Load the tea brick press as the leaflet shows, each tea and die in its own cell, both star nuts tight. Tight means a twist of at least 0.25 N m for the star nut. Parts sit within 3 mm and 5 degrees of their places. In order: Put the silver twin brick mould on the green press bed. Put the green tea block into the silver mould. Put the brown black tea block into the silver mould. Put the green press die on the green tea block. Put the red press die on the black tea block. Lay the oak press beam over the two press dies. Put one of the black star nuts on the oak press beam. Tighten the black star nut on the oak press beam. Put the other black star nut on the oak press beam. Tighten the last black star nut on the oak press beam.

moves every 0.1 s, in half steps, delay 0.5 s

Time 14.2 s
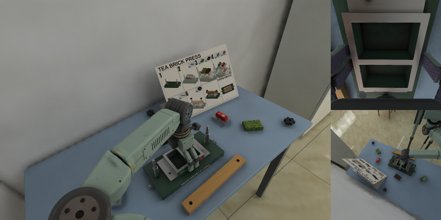C541 R502653356500600499445501583114e457582278

hold
R501502502
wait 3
R499484498
R504468501500500500460
R524458511500506500460
R554456525500510500460
R574470536500514500460
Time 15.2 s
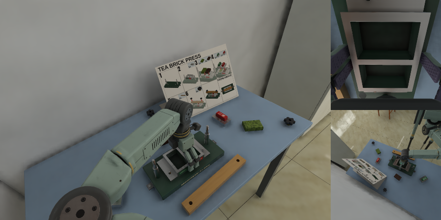C541 R502653356500600499445501583114e457582278

R586486542500516500466
R591494545500518500500
R591498543500518500500
R591498543502518499500
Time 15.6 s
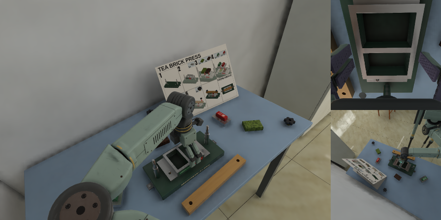C541 R505646357500600499447501585108e458580279

R593500544502518499500
R589500544500518500500
R591500543500518500500
R591500545502518499500
